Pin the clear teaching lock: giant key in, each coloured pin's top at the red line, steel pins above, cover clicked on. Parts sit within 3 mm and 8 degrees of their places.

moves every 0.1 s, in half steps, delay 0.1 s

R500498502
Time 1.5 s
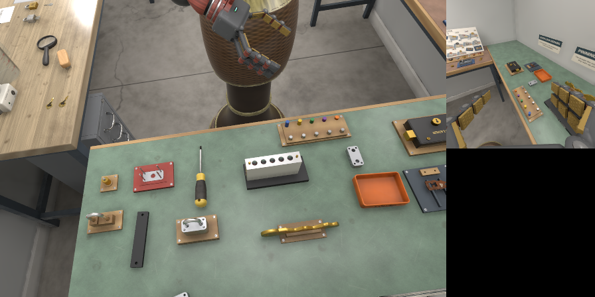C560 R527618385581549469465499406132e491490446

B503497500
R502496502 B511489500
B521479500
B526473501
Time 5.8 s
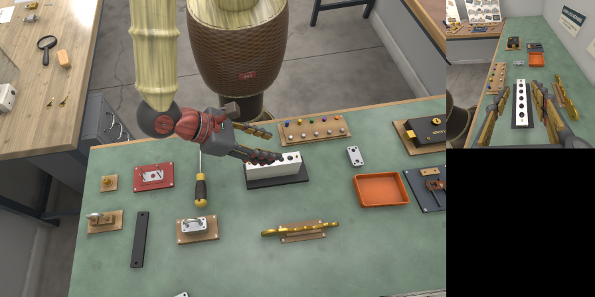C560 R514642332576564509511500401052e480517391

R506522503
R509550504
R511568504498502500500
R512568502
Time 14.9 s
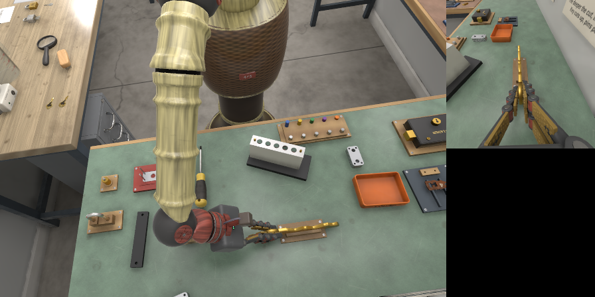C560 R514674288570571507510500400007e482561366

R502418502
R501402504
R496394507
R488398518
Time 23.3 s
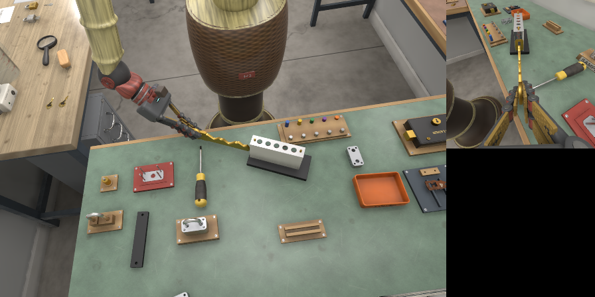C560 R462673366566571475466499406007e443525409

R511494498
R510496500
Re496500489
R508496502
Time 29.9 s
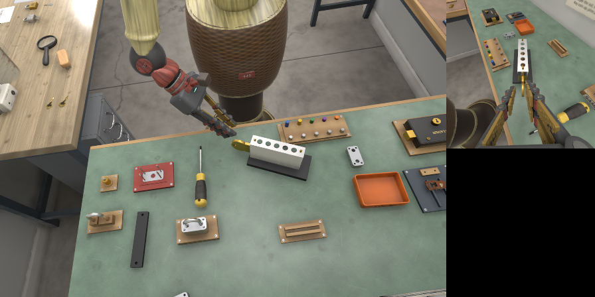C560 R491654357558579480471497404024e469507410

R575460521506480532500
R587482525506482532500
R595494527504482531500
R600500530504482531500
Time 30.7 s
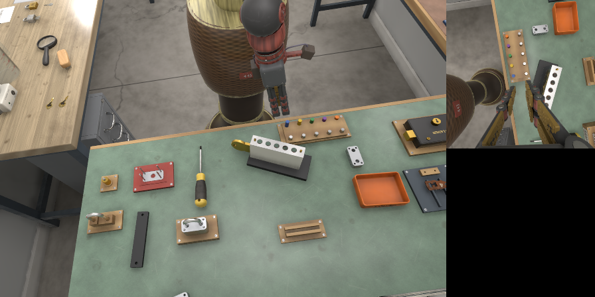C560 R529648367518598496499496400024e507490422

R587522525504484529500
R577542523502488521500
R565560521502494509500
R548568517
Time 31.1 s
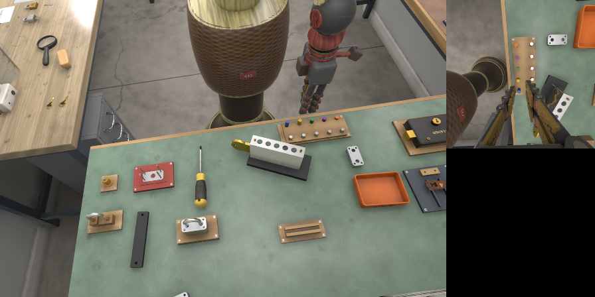C560 R548655372499600499510500400024e525493419

R533564510500500498500
R519550508
R509534506498502498500
R503516505
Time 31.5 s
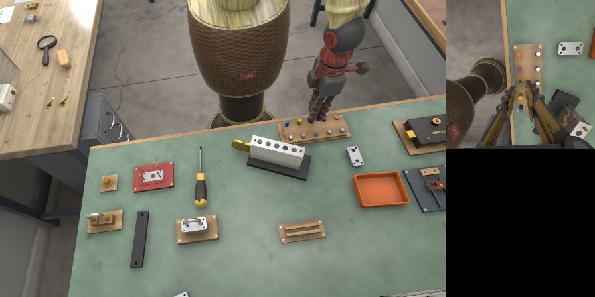C560 R556668374499600500510500401024e536502411

hold
hold
hold
hold
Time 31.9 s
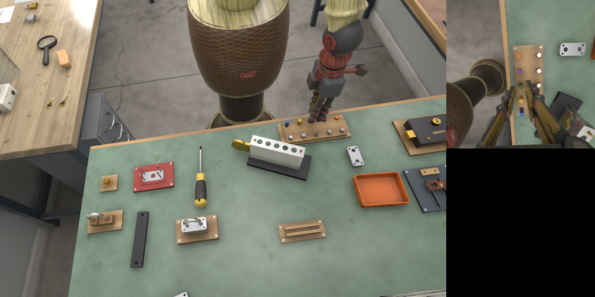C560 R556669374499600500510500400024e537504410

hold
R496498499
R494498499
hold
hold
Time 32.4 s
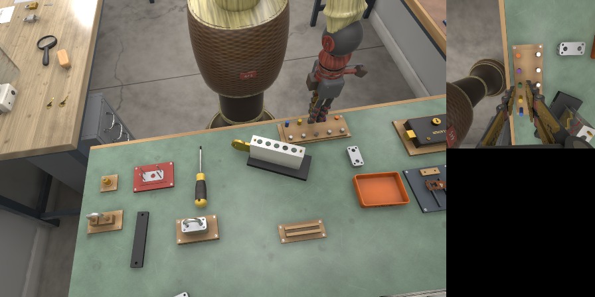C560 R556670374499600500510500400024e536504409

hold
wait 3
R499510504
R501524506
R501528506500498498500
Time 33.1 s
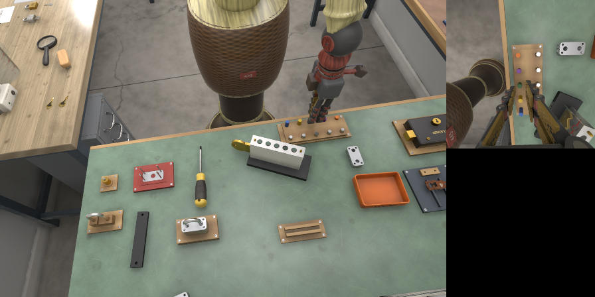C560 R556670374499600500510500400024e537504409

R500522502
R498510502
hold
hold
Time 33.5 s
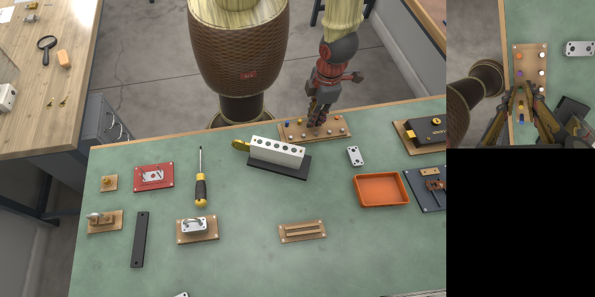C560 R556676374500600500510500401024e539508406

R497498504500500500476
R498498502
hold
hold
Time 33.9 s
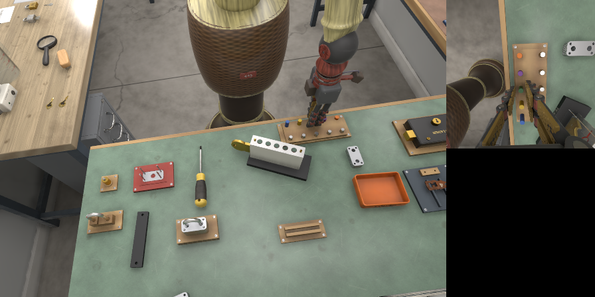C560 R556676374500600500510500401024e539508406

hold
hold
hold
hold
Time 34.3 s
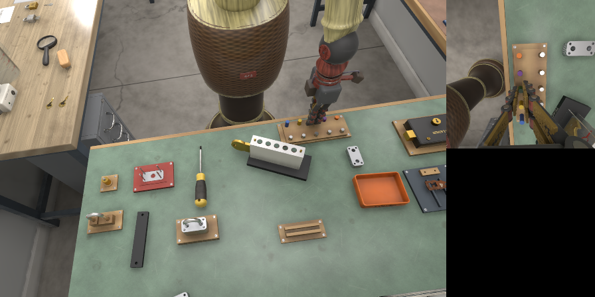C560 R556676374500600500510500401010e539508406

hold
hold
R498474502
R496450499
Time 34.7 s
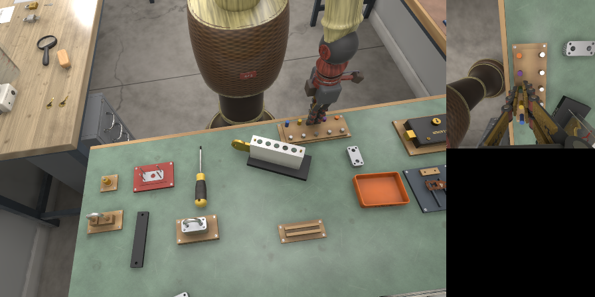C560 R556676374500600500510500401009e539508406

R492426490
R485414481
R478410467
R472418458500504500500
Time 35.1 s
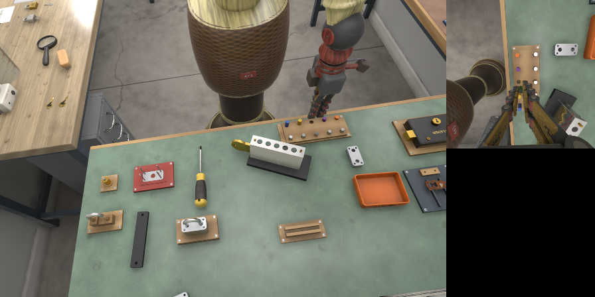C560 R555662372500600500510500401009e533499414

R470444455502516502500
R472468458500530502500
R472486458500536502500
R470490455500538502500
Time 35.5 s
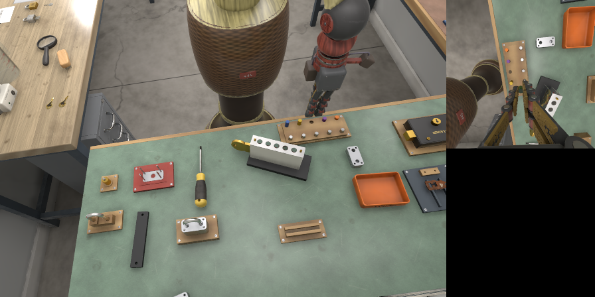C560 R549650363500600500499500400009e526494417

R467492451500538502500
R465494448498536500500
R466498453498534500500
R468500453498532502500
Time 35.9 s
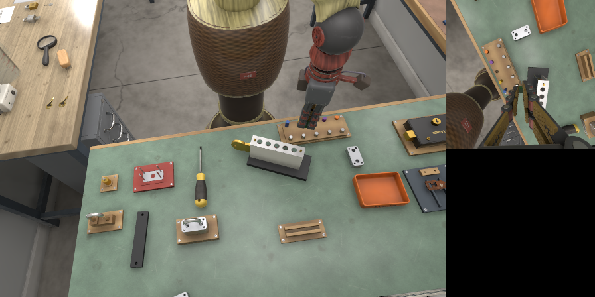C560 R543649352500600501472501404009e522496412

R471504460498524502500
R474506464500514502500
R478506469500506500500
R481506474
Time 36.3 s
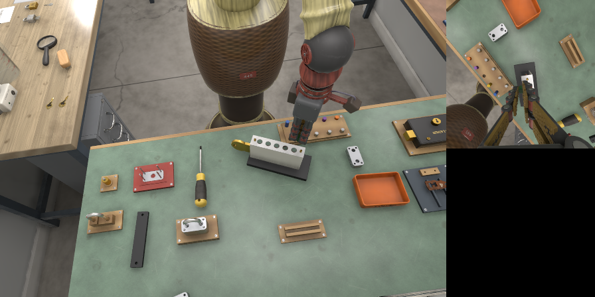C560 R537650343499600500455500411009e520499407

R487502485498500500500
R493500496
hold
hold
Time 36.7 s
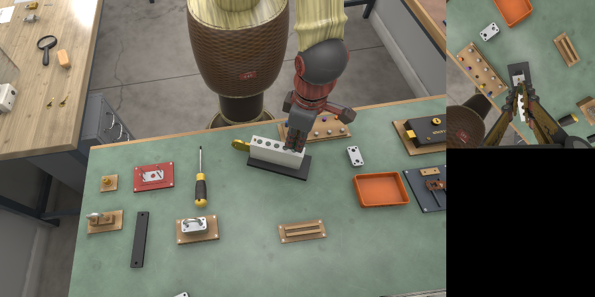C560 R534652339499600500454500411009e519501404

hold
hold
hold
hold
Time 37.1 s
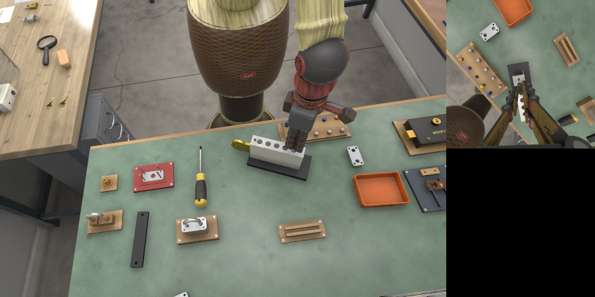C560 R534652339499600500454500411009e519501404

R499508504
R501522504498500498500
R502528502
R500522502
R498512502
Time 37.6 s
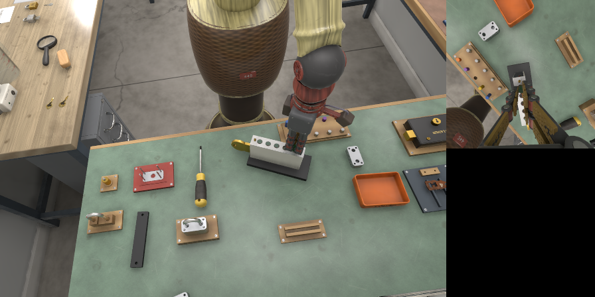C560 R535656339500600500454500411009e519503402

hold
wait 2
R498496502500500500510
hold
hold
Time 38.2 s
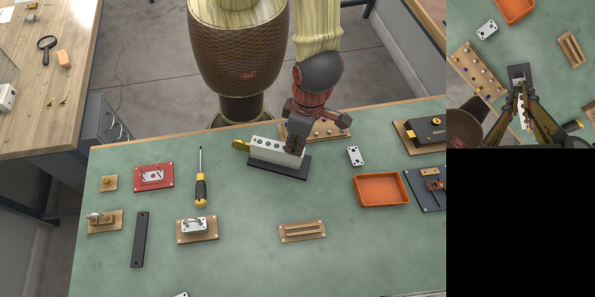C560 R535658339500600500454500411009e520504401

hold
hold
hold
hold
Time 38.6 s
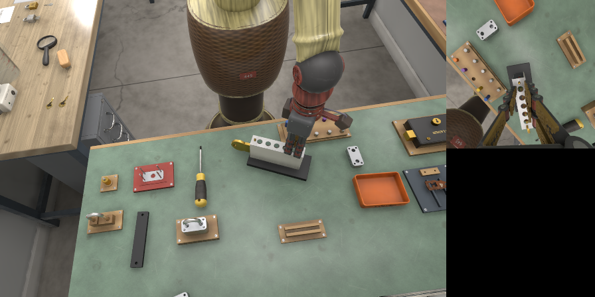C560 R535658339500600500454500411019e520504401

hold
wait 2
R501472504500500500505
R508450510500498500500
R531456530498484500500
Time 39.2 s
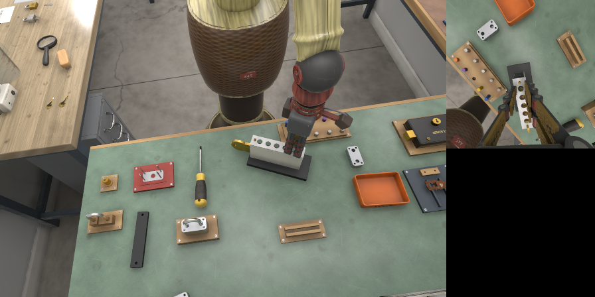C560 R535656340500600500454500411019e519503402

R553480553500470500500
R568496566502464500500
R573500565502462500500
R571502565500462500500
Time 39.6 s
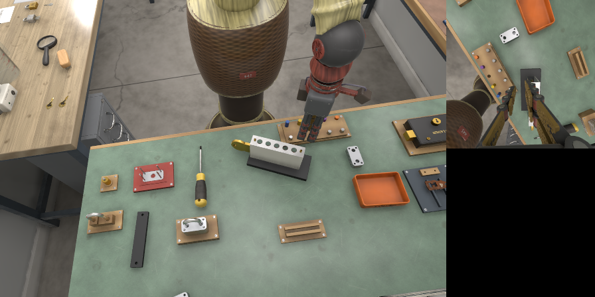C560 R545651349500600499471499404024e524498410

R568504566500462498500
R565508566502462498500
R559514561502466498500
R558532556500476498500
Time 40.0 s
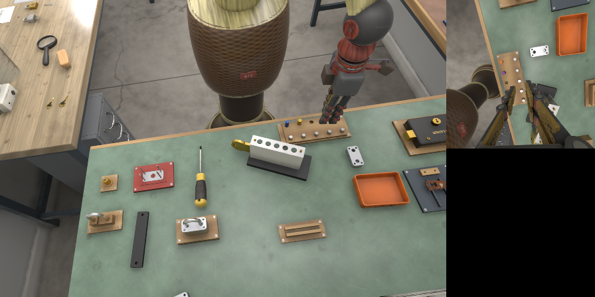C560 R561652362499600499499499400024e532497416

R555548554500488498500
R546560546
R536564534
R520560522
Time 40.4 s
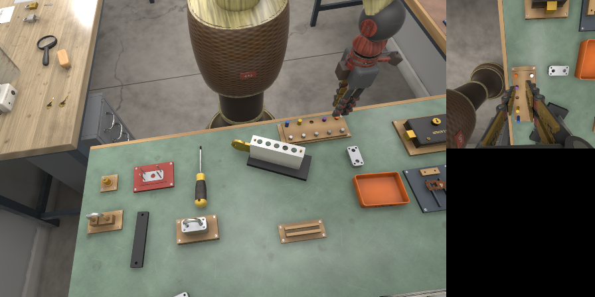C560 R573662373499600499510500401024e543502416

R506552511
R499542504
R496534501
R498518502
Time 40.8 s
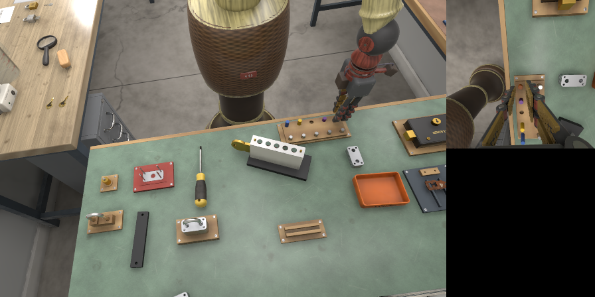C560 R576674376499600500510500400024e549510411

hold
Re509502483
R498496502500500500476
hold
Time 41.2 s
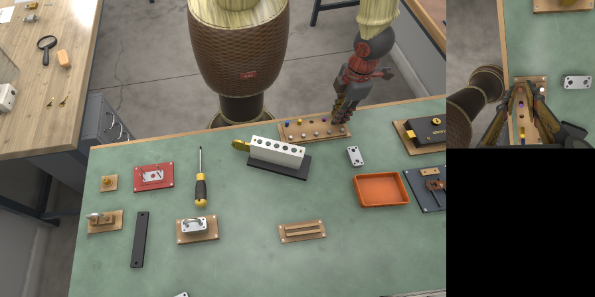C560 R576677376500600500510500400024e550511410

hold
hold
hold
hold
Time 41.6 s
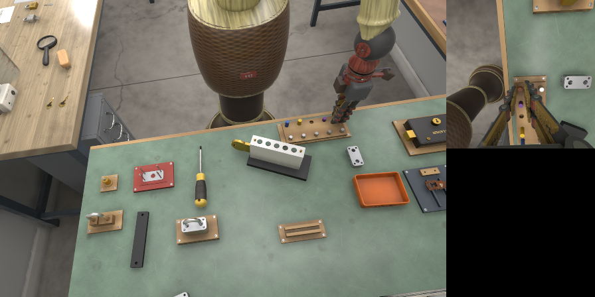C560 R576677376500600500510500400012e551511409

hold
hold
hold
hold
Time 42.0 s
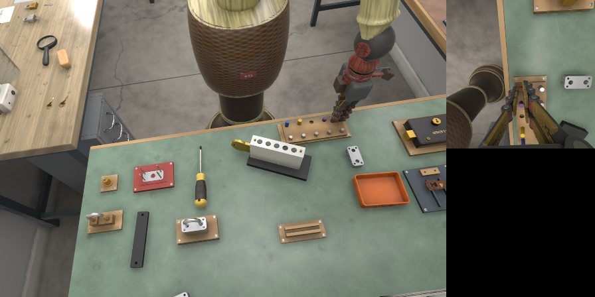C560 R576677376500600500510500400009e551511409

R498476500
R496454499
R489428494
R480416490
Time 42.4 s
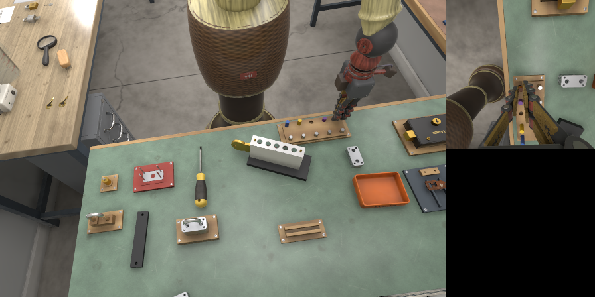C560 R576673376500600500510500400009e549508411

R469410480
R458418473502502500500
R445438461502514500500
R430460450500524500500
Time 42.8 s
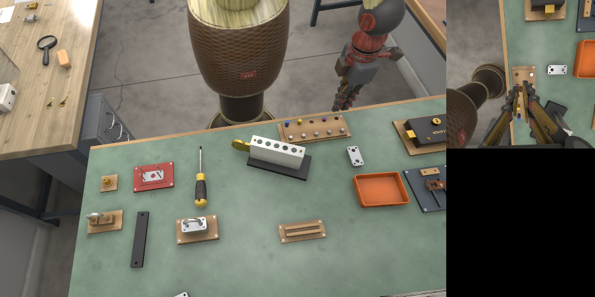C560 R570655372500600500509500400009e538497419

R421480444500530502500
R419490443500530502500
R417496443498528502500
R418498441498528502500
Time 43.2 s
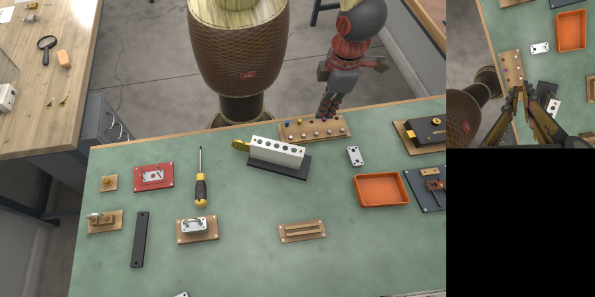C560 R554650360501600501490501401009e528495416

R421500446498528502500
R426500449498526502500
R439504457498518502500
R452506466500510502500
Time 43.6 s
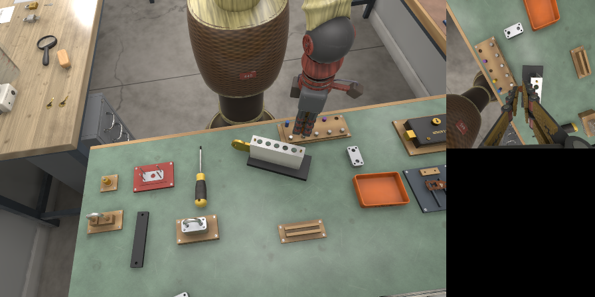C560 R538650348501600500470500405009e520497410

R464508477
R471508480
R483504491
R492500498
